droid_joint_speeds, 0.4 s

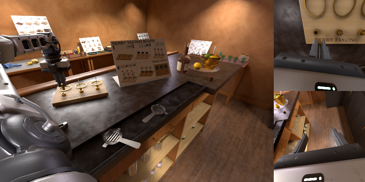R joints 112 64 -90 119 63 -65 -125, 530 -232 247, 84 12 -53, 14 -99 0, 76. L joints 35 110 -50 56 -69 88 10, 190 733 99, 0 -1 -100, 85 -53 0, 11. Torso joints 479. Base. Head 48 30. Camera 101 67 378, 58 64 -50, 74 -67 0

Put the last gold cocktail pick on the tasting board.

[0.00, 0.00, 0.00, 0.00, 0.00, 0.00, 0.00, 0.31, -0.06, -0.14, 0.01, -0.26, -0.04, -0.03, -0.10, 0.92, 0.000, 0.000, 0.000, 0.000, 0.00, 0.00]
